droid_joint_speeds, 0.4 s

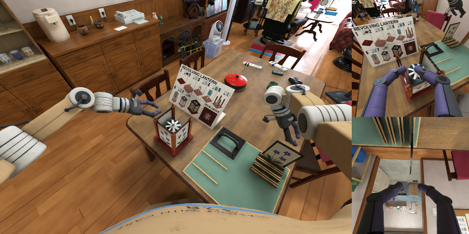R joints 52 31 -3 21 -68 -115 96, 303 -593 968, -60 -47 -65, 62 -79 0, 32, tips 0 -25 146, 0 24 146. L joints 59 16 -60 56 -48 7 128, 535 7 1024, 25 -80 -55, -96 -30 0, 16, tips 0 17 146, 0 -16 147. Torso joints 642. Base. Head -9 51. Camera 90 -13 1506, 62 -10 -78, -16 -99 0

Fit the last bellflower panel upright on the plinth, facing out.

[0.00, 0.00, 0.00, 0.00, 0.00, 0.00, 0.00, 0.75, 0.000, 0.000, 0.000, 0.000, 0.000, 0.000, 0.00, 0.00, 0.00, -0.01, 0.00, 0.01, 0.00, 0.87, 0.000, 0.000, 0.000, 0.000, 0.000, 0.000, 0.000, 0.000, 0.000, 0.000, 0.00, 0.00]
